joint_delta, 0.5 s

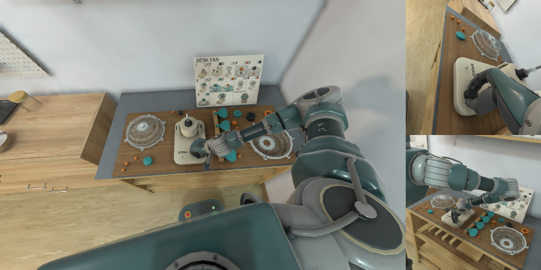R joints 70 47 -123 117 9 -33 66, 379 -57 50, 1 -1 -100, 65 76 0, 20, tips 16 27 124, 26 63 125, 6 61 124, -10 43 56, -22 41 51. Torso joints 842. Base. Head -14 60. Camera 115 -20 727, 48 -11 -87, -23 -97 0

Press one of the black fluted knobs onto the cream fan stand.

R506503498511509494495485t504541480i495480492m499482491r500500500l500500500 B500500500
